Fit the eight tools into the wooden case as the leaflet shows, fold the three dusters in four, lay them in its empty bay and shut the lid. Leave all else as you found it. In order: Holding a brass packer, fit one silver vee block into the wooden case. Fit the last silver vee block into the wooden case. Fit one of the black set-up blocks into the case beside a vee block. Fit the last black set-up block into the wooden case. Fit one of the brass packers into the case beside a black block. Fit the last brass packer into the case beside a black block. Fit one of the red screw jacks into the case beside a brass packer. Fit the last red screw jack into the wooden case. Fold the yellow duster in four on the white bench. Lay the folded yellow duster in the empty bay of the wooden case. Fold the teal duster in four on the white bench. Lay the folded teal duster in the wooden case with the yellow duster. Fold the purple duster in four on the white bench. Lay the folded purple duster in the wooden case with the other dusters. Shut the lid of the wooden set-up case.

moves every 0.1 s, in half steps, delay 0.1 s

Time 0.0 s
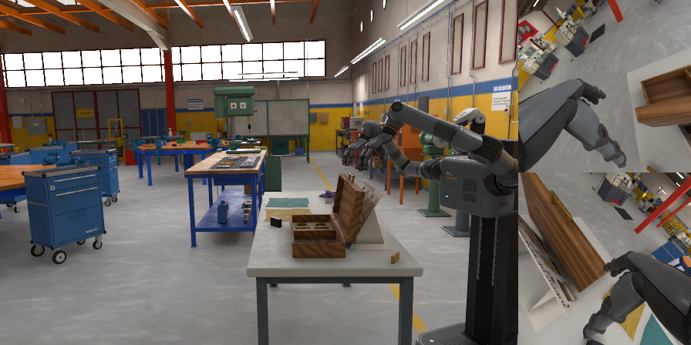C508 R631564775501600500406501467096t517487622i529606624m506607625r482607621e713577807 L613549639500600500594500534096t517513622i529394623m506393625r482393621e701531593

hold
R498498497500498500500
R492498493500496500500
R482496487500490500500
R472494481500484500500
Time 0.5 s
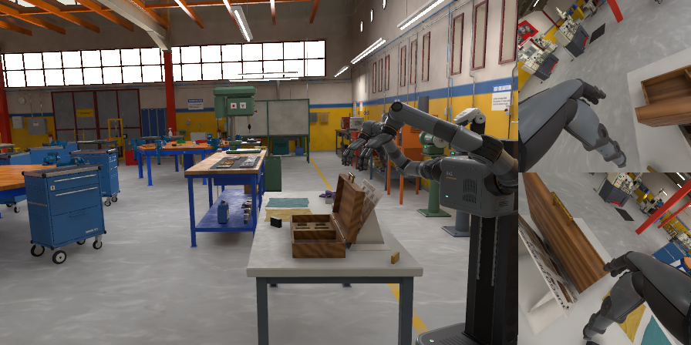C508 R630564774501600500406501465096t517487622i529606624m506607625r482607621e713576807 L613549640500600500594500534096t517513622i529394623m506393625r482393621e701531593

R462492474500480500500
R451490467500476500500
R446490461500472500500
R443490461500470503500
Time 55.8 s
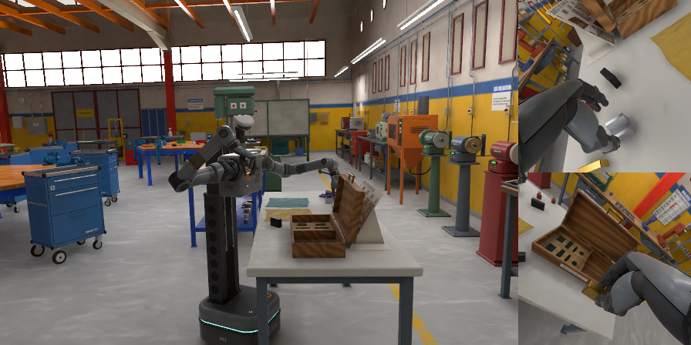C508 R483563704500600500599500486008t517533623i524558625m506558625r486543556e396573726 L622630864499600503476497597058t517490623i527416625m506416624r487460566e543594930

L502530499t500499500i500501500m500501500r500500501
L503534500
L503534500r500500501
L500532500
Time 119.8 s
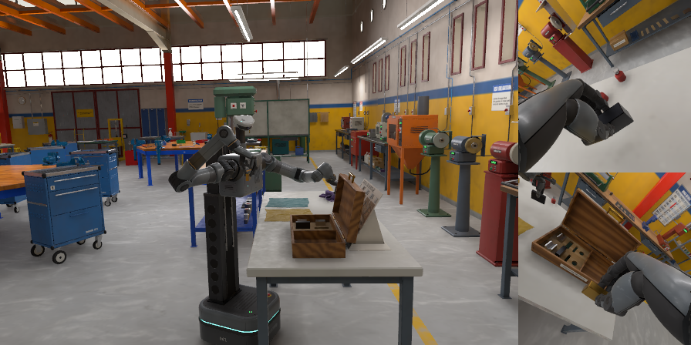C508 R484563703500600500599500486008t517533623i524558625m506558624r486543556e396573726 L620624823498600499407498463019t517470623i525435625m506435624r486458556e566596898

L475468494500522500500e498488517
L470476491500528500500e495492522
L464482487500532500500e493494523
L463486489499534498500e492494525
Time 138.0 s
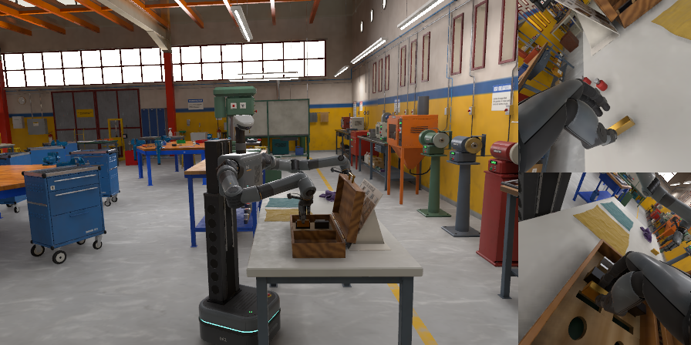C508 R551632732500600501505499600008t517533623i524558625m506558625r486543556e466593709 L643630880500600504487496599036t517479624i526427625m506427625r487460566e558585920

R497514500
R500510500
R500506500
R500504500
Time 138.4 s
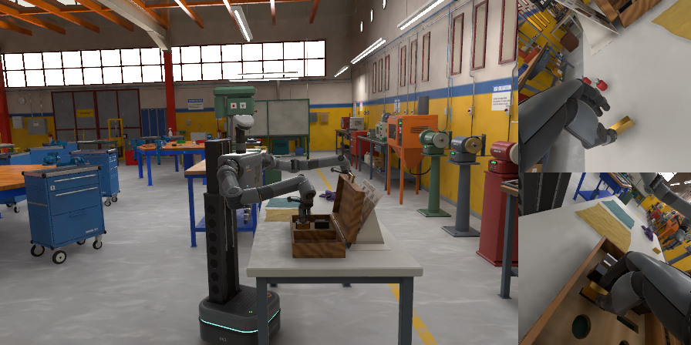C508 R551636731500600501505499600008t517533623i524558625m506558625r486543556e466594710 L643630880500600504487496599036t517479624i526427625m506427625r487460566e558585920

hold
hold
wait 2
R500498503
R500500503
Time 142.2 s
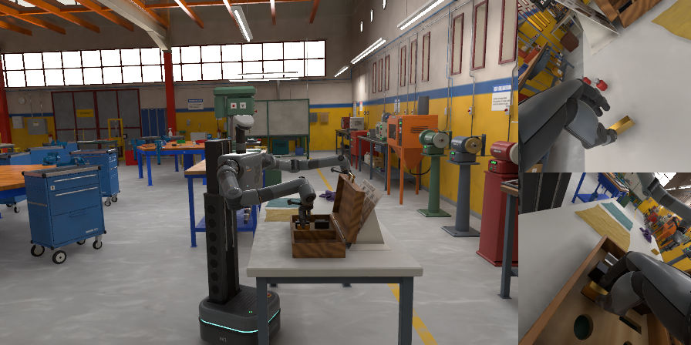C508 R551638731500600506505494600008t517533623i524558625m506557625r486543556e466596710 L643630880500600504487496599036t517479624i526427625m506427625r487460566e557585920

R499496496510500500500
R499498496509500498500
R499500496507500499500
R499502498
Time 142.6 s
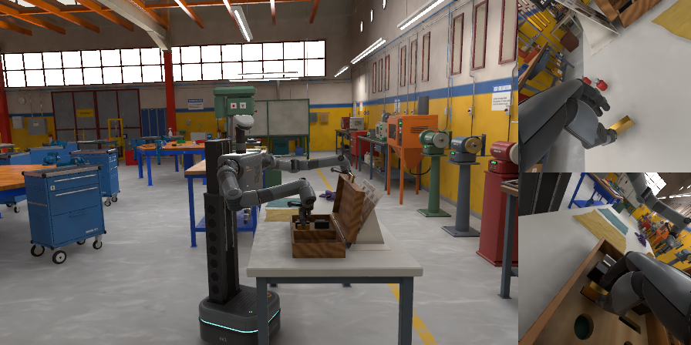C508 R551638731501599513505487599008t517533623i524558625m506558625r486543556e466596710 L643630880500600504487496599036t517479624i526427625m506427625r487460566e557585920

R500504500
R498506501
R498504501
R498502501
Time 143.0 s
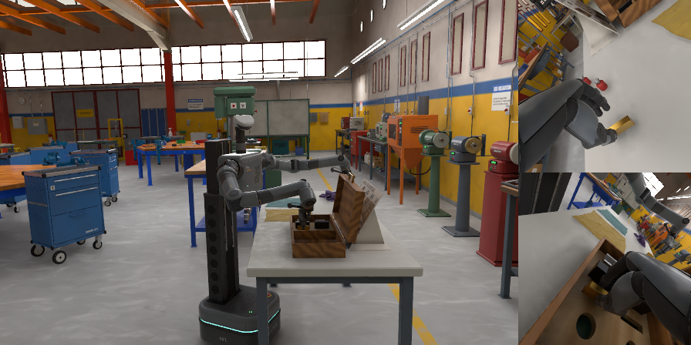C508 R551639731501599514505486599008t517533623i524558625m506558625r486543556e466597711 L643630880500600504487496599036t517479624i526427625m506427625r487460566e557585920

R500502500
hold
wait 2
Rt502513496i500492497m500495497
Rt500499500i500499500m500499500
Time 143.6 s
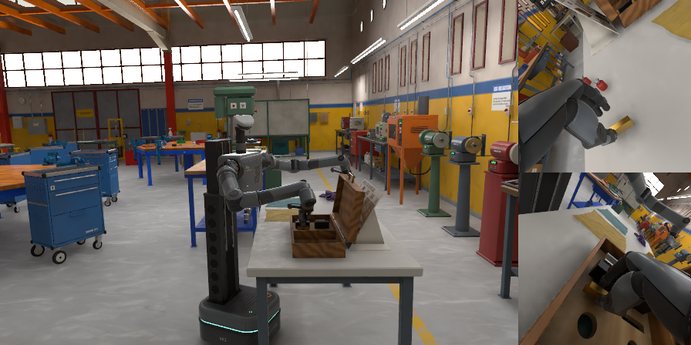C508 R551640731501599513505487599008t517533623i524558625m506558625r486543556e466597711 L643630880500600504487496599036t517479624i526427625m506427625r487460566e558585920

Ri500501500m500501500
R500500500t500499500i500502500m500502500
Rt500499500i500502500m500502500
Rt500498500i500503500m500503500
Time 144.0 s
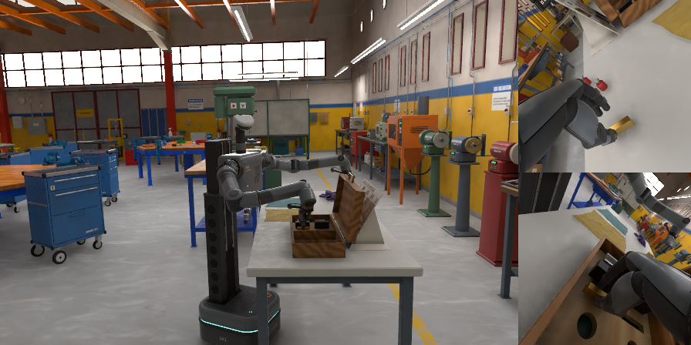C508 R551640731501599513505487599012t517531624i525560625m506559625r486543556e466597711 L643630880500600504487496599036t517479624i526427625m506427625r487460566e558585920

Rt500497500i500503500m500504500
Rt500498500m500504500
Rt500500499m500504500
Rt500501500m500504501
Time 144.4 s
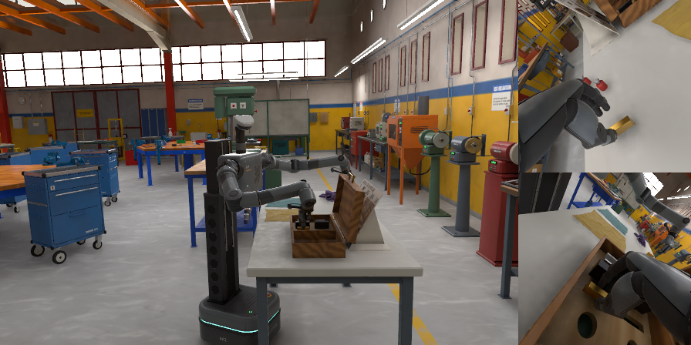C508 R551640731501599514505486599018t517528624i525563625m506562624r486543556e466597711 L643630880500600504487496599036t517479624i526427625m506427625r487460566e558585920

Rt500501500m500504501
hold
hold
R500500500
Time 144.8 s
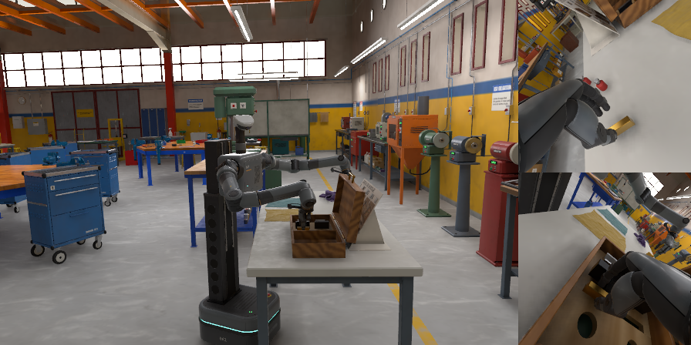C508 R551640731501599514505486599018t517529623i525563625m506563624r486543556e466597711 L643630880500600504487496599036t517479624i526427625m506427625r487460566e558585920

hold
hold
R500500500
hold
Ri500499499m500501500
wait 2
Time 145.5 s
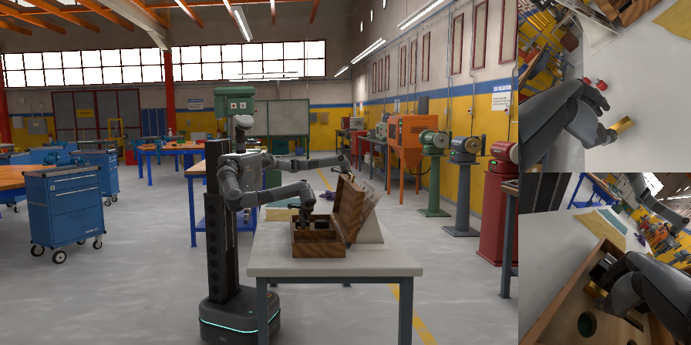C508 R551640730501599514505486599018t517529624i525563625m506564624r486543556e466597711 L643630880500600504487496599036t517479624i526427625m506427625r487460566e558585920

Ri500499500m500501501
hold
R500498500
R499496498
R499492498
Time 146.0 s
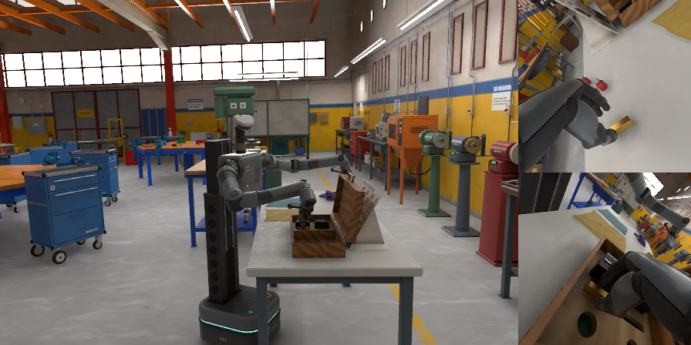C508 R551640730501599514505486599017t517529624i525563625m506563625r486543556e467597711 L643630880500600504487496599036t517479624i526427625m506427625r487460566e558585920

R499488498
R499480498
R499470496i500502500r500499502
R499458493m500500499r500499505e501478492
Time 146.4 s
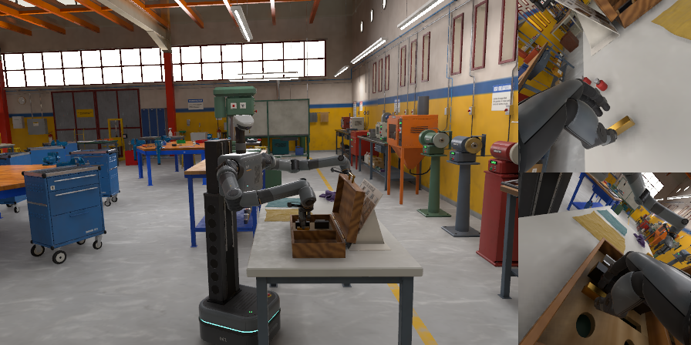C508 R551637730501599514505486599017t517529624i525562625m506564625r486543556e466596710 L643630880500600504487496599036t517479624i526427625m506427625r487460566e558585920

R498446491t500501500r500497506e501472489 L500500500
R493440488500502500500m500499500r500498506
R485436484500506500500r500499505 L500502500
R473438483500514503500t500494500i501506500m500506500r500501504 L500504500t500496500i500501500m500501500
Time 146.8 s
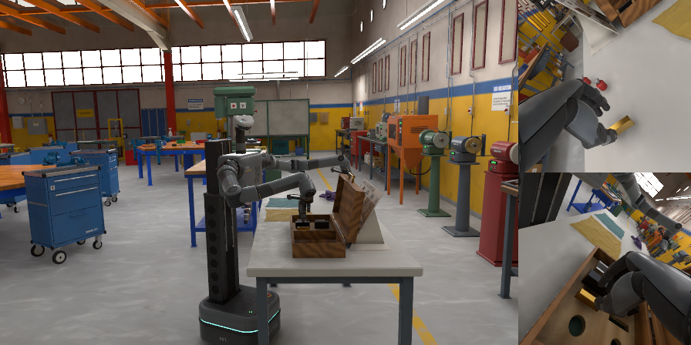C508 R550626728501599513506487599018t517530624i525564625m506564624r487540562e466591708 L643630880500600504487496599036t517479624i526427625m506427625r487460566e558585920

R459446481498520501500t500488500i501511500m500512500 L500508500t501488498i500505499m500505499r500500499
R449456477498524501500t500484500i501515500m500516500 L498510501t500496499i500502499m500502499r500501500
R439464475498530501500t500484500i501515500m500516500r500500501 L497510500t500501500i500502500m500501500r500500501
R432470475498534504500t500489500 L499510498r500500501
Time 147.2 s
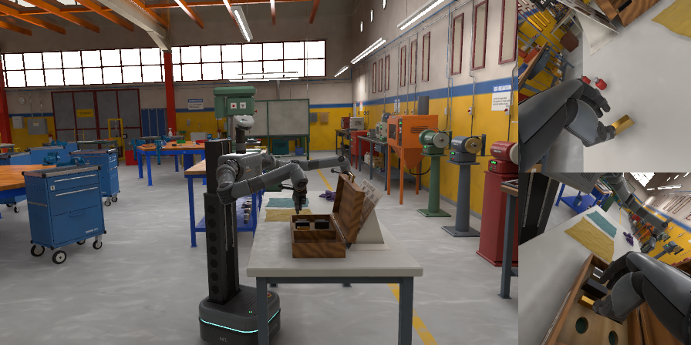C508 R541613723503599512522488597043t517517624i526577625m506577625r487541566e450584705 L643632880500600504487496599026t517472623i526430624m506430624r487460566e557586919

R429472475498534504500 L500512500
R430472474498534504500i500502500e396430511 L500514500
R430472474497534502500e396404524 L500514500
R437474479497532502500e412404531 L500512500
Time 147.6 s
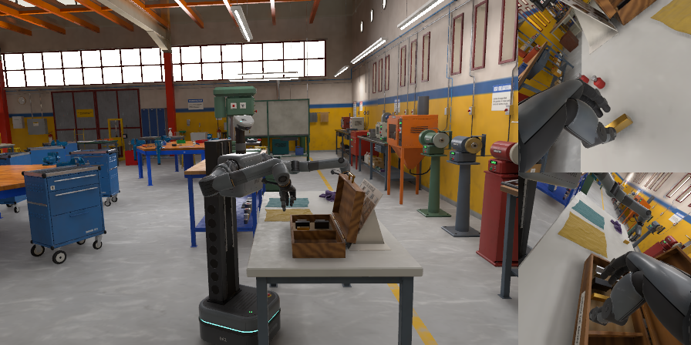C508 R528608718503600509544490589059t517509624i527584625m506585625r487540567e434574706 L643635880500600504487496599030t517476624i526430625m506430625r487460567e558587919

R448480486498526504500e434450530 L500510500
R454484488498522504500e449506523 L500510500
R452480482498524504500 L502508499
R442476475497528502500 L500510500
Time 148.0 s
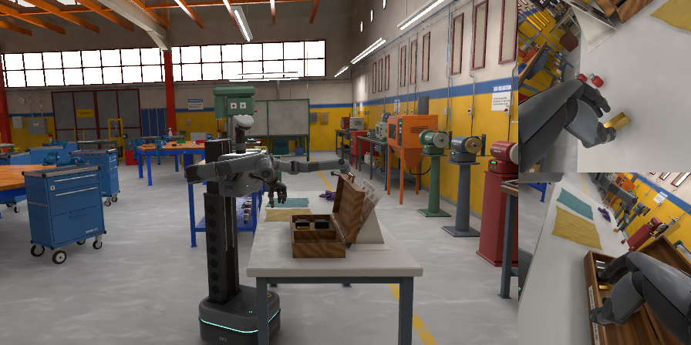C508 R515602713503600506563494577059t517509624i527585625m506585625r487540567e415566713 L644637880500600504487496599030t517476624i526430625m506430625r487460567e557588919

R432472472497532502500 L498512501
R428472473497536502500 L498512501
R430472474497536505500 L500514500
R433474474497534505500e457528536 L500512500
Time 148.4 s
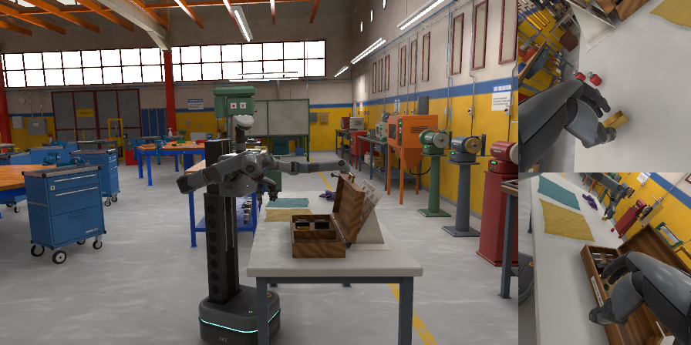C508 R502597708503600503579495562059t517509624i527585625m506585625r487540567e406577719 L643639880500600504487496599030t517476624i526430625m506430625r487460567e557589918

R440476476497530502500e463520534 L502512499
R449478481497524502500e477522526 L500510500
R463484486498518504500e485516517 L500506500
R476490489500512503500e490508510 L500504500
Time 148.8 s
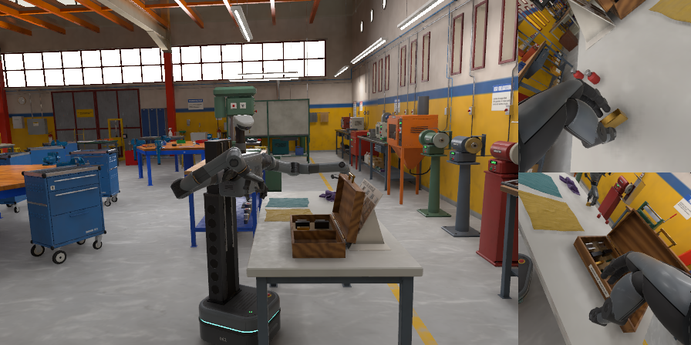C508 R489592703501600501591498542059t517509624i527585625m506585625r487540567e398583726 L643642880500600504487496599030t517476624i526430625m506430625r487460567e557589918

R487494493500508500500e495506507 L502504499
Re495498504
R498500501
hold
